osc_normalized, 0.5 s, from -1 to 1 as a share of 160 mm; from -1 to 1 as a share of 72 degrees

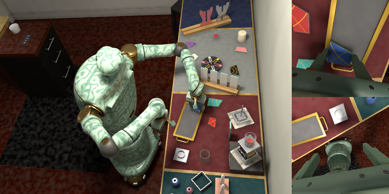R 452 -123 249, 0 0 -100, 0 -100 0, 110. L 526 182 53, -1 1 -100, -100 -6 1, 59. Base. Camera 912 -750 1635, -37 46 -81, 89 43 -17

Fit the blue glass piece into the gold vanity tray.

[0.000, 0.000, 0.000, 0.000, 0.000, 0.000, -1.00, 0.003, -0.004, -0.041, 0.000, 0.000, 0.000, 0.03, 0.000, 0.000, 0.000]
